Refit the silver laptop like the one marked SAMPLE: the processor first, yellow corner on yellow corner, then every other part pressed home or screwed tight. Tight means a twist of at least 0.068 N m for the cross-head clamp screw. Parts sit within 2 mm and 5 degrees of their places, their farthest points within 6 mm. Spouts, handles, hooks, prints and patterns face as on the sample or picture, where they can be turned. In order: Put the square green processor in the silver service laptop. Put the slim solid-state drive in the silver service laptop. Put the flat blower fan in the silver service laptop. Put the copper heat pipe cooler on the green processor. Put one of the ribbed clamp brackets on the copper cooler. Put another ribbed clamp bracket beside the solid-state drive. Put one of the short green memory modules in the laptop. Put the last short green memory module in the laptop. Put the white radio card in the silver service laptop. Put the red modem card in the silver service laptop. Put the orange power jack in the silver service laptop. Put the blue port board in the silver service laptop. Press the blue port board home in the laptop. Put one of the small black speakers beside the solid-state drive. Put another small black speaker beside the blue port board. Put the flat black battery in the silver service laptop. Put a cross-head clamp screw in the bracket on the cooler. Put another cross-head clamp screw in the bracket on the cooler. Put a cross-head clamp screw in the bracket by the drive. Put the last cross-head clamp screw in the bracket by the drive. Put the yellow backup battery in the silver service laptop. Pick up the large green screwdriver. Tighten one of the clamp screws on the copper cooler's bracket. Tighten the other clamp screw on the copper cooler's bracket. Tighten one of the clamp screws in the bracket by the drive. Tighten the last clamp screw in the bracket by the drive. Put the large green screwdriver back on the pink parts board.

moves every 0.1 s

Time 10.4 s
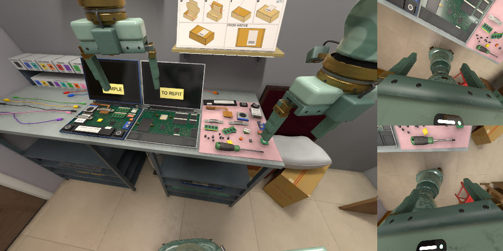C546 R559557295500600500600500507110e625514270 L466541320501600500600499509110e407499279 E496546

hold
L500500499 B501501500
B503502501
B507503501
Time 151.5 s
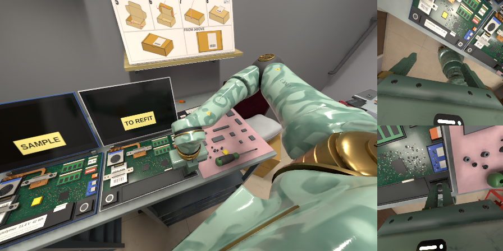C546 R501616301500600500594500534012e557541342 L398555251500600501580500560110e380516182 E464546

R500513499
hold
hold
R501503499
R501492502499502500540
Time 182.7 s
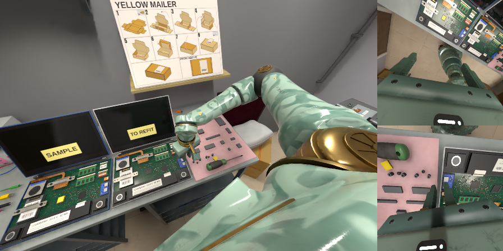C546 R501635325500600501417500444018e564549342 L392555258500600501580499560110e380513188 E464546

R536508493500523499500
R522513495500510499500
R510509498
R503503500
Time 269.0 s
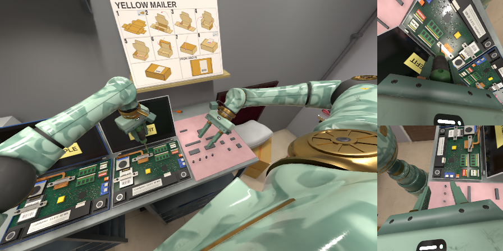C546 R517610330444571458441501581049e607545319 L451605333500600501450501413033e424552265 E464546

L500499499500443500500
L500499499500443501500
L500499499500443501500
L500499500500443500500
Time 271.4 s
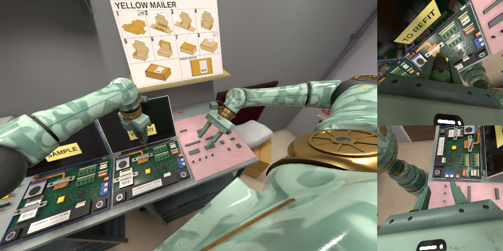C546 R517610330443571458441501581049e607545319 L451607333499600499582500442033e425546267 E464546

L500501499501558499500e496507499
L500501500500558499500
L500501500500558500500
L500501500501558500500
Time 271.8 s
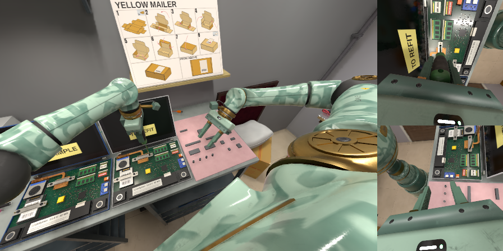C546 R517610330444571458441501581049e607545319 L451607333499600500509500400033e424549266 E464546

L500501499501558499500
L500501500500557499500
L500501500500558500500
L500501499501558500500
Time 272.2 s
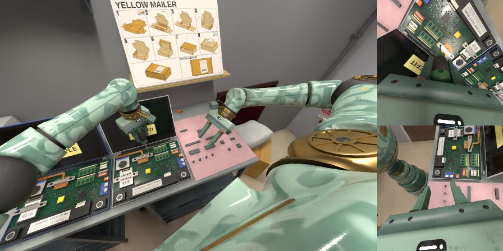C546 R517610330444571458441501581049e607545319 L451607333500600501430501429033e424554265 E464546

L500501499501558499500
L500501500500558499500e502505499
L500501500500558500500
L500501499500558500500
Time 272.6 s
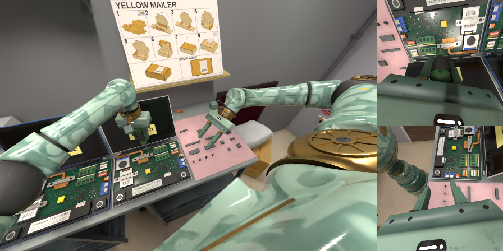C546 R517610330443571458441501581049e607545319 L451607333501600501400501508033e425557265 E464546

L500501499500554500500
L500501499500533499500
L499501499500512499500
hold
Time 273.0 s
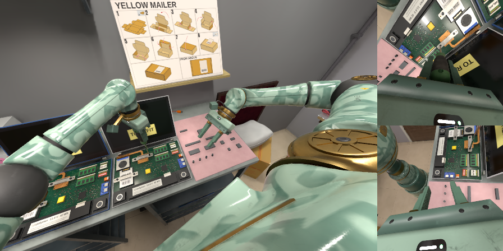C546 R517610330444571458441501581049e607545319 L451607333502600501418501557033e425559265 E464546

L500501500
hold
L500500500
L500497499500500500500
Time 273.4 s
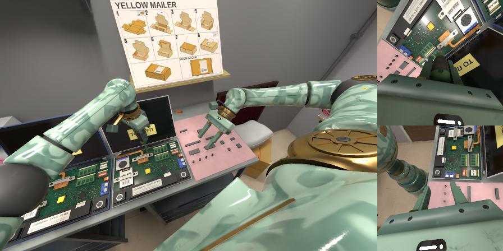C546 R517610330443571458441501581049e607545319 L451607333502600501418502557033e426559265 E464546

L500493499500497500500
L500493500500477500500
L500497500500455501500
L499499500500444501500
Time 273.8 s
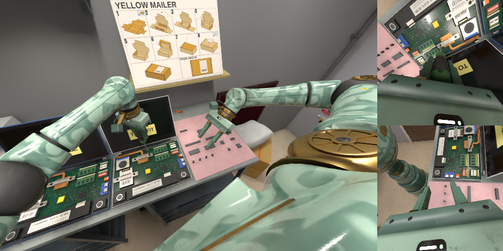C546 R517610330443571458441501581049e607545319 L451605333502600501403501526033e425557265 E464546

L499499500500443500500
L500499499500442500500e497490501
L501499499500443500500
L500499500500443500500
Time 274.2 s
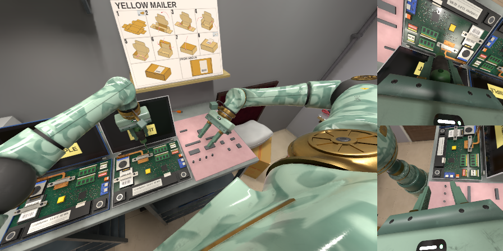C546 R517610330443571458441501581049e607545319 L451605333501600502418501442033e423553265 E464546

L500499500499443500500
L500499499499442501500
L500500499500442501500
L500499499500442500500e500488502
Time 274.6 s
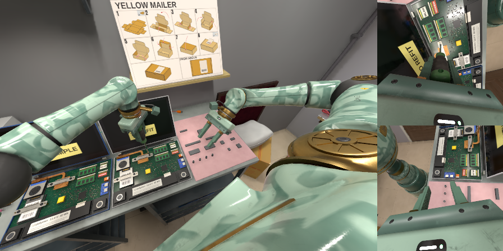C546 R517610330444571458441501581049e607545319 L451605333499600501491501400033e424550266 E464546

L500499499500443500500
L500499500500443500500
L500499500500442500500
L500499499499443500500
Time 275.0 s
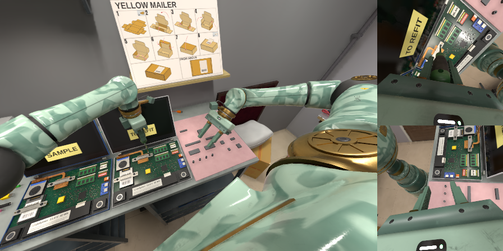C546 R517610330444571458441501581049e607545319 L451605333499600500570500429033e424545266 E464546

L500499499499442500500
L500499499500443500500e501489502
L500499499500443501500
L500499499500443500500
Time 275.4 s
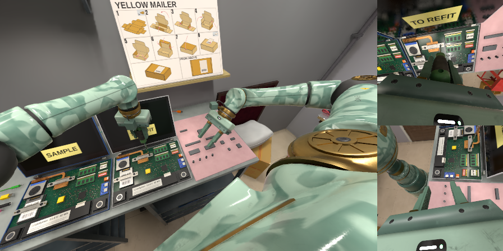C546 R517610330444571458441501581049e607545319 L451605333500600498600500508033e425541267 E464546

L501499500500442500500
L500499499500443500500e502487501
L500499499500447500500
L500503499500467500500
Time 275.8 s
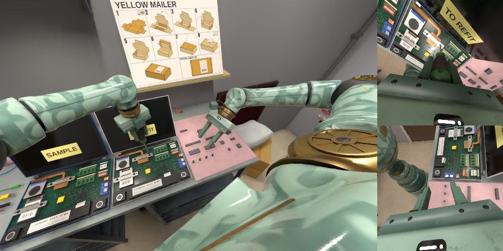C546 R517610330443571458441501581049e607545319 L451605333502600499560500580033e426536267 E464546

L500507500500492500500
L500505500500522500500
L500501499500546500500
L500501499500556500500
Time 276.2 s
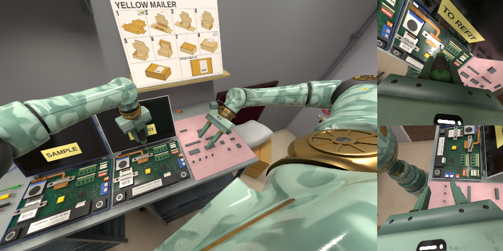C546 R517610330443571458441501581049e607545319 L451607333501600499578500563033e426539267 E464546

L499501499500557500500
L499501500500557499500e499508499
L499501500500558500500
L500501500500558500500
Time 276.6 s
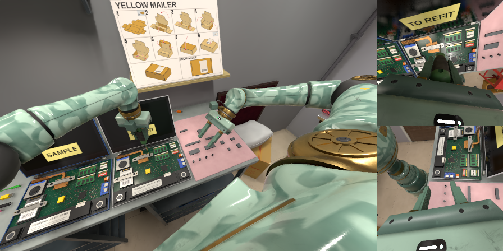C546 R517610330443571459441501581049e607545319 L451607333500600499598499482033e425543267 E464546

L500500500500558500500
L499500499501558500500
L499500499501558500500
L499500500500557500500
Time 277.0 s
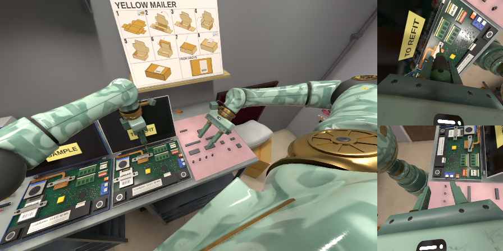C546 R517610330444571458441501581049e607545319 L451607333500600500549500413033e424548266 E464546

L500500500500557500500e500506499
L500500500501558500500
L500500500501558500500
L500500500501556500500
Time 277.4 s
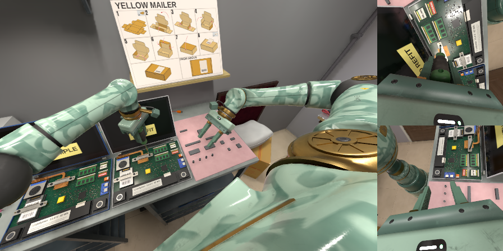C546 R517610330443571458441501581049e607545319 L451607333500600501465501406033e424551266 E464546

L500500500501556500500
L500500500501558500500
L500500500501558500500
L500500500501558500500
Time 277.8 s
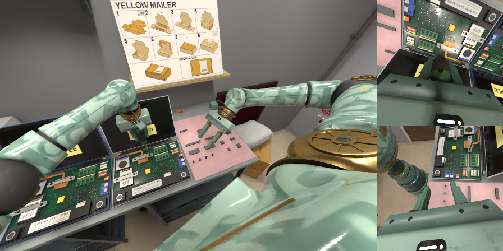C546 R517610330443571458441501581049e607545319 L451607333501600501406501466033e424555265 E464546

L500500500501558500500
L500500500501557500500e501504500
L500500500500553500500
L500500500500533500500
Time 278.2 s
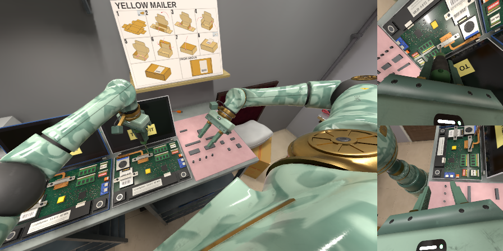C546 R517610330444571458441501581049e607545319 L451607333502600501412501548033e425558265 E464546

L500500499500512500500
hold
hold
hold
hold
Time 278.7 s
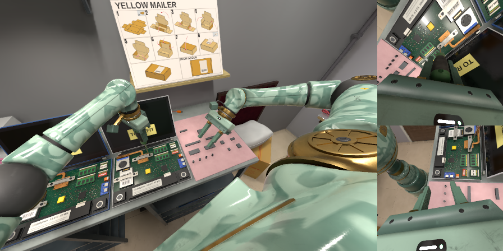C546 R517610330443571458441501581049e607545319 L451607333502600501418501557033e425558265 E464546

L500497500500501500500
L500494500500498500500
L500494500500477500500
L500497500500454500500
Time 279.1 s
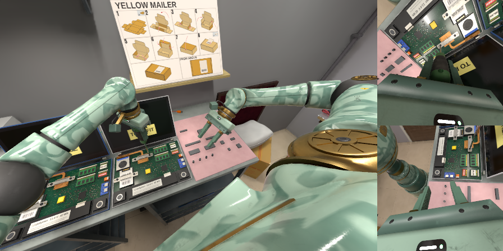C546 R517610330443571458441501581049e607545319 L451606333502600501407501536033e425557265 E464546

L499498500500444500500
L500499499500443500500
L500499499500443501500
L500499500500443501500e499489502
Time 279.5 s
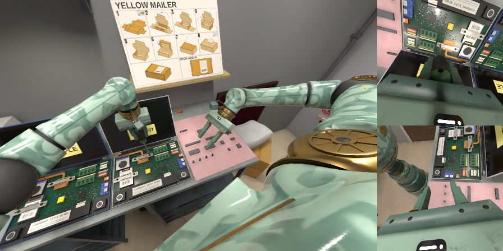C546 R517610330444571458441501581049e607545319 L451605333500600502412501452033e424554265 E464546

L500499500500443500500
L500499499500443500500
L500499499499443500500
L500499499499443500500
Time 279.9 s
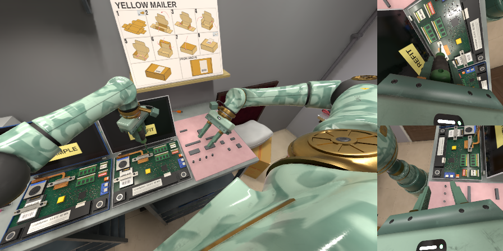C546 R517610330444571458441501581049e607545319 L451605333500600501480501402033e424550266 E464546

L500499499500443501500e501488502
L500499500500442501500
L500499500500443500500
L500499499500443500500
